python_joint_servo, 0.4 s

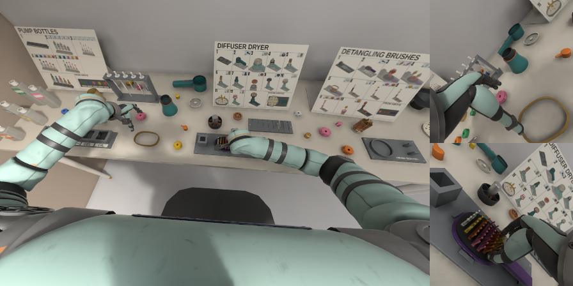R joints 40 29 -66 107 41 -105 111, 412 -58 38, -2 -4 -100, 100 -3 -2, 23, tips 12 14 105, 12 64 105, 5 36 59. L joints 10 61 -13 109 64 -72 49, 454 381 116, -1 0 -100, -100 2 1, 81, tips 13 10 103, 18 -89 104, 3 -89 105. Torso joints 300. Base. Camera 95 6 630, 46 3 -89, 7 -100 0
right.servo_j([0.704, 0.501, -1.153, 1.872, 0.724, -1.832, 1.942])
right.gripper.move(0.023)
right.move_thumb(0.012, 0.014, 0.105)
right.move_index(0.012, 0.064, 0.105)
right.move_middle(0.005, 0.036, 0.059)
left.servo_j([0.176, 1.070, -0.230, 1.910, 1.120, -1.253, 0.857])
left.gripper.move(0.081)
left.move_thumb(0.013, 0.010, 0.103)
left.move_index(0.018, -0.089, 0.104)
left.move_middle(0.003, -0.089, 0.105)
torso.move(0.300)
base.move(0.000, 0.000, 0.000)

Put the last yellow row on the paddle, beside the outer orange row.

right.servo_j([0.702, 0.501, -1.156, 1.866, 0.717, -1.821, 1.939])
right.gripper.move(0.008)
right.move_thumb(0.012, 0.017, 0.105)
right.move_index(0.013, 0.060, 0.105)
